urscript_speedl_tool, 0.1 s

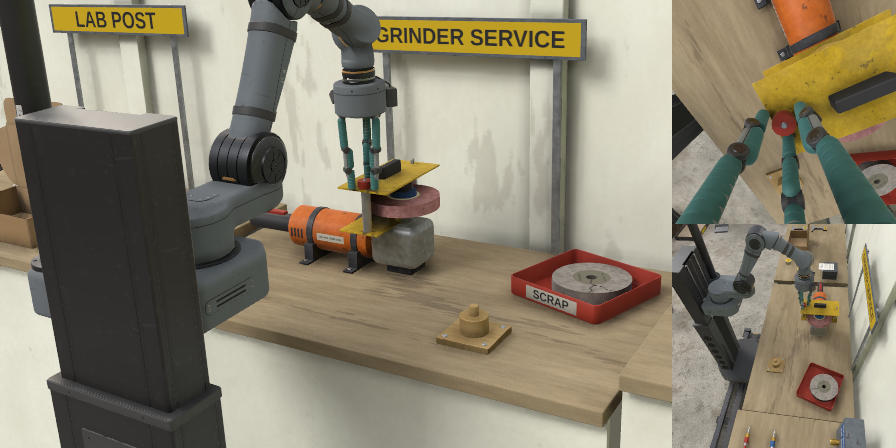R 23 533 1766, 0 100 0, 28 0 96, 38. Camera 753, -2 33 94, 100 6 0

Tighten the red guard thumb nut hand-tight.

speedl(in_tool([0.000, 0.000, 0.000, 0.00, 0.00, -1.88]), a=5)
rq_move(179)
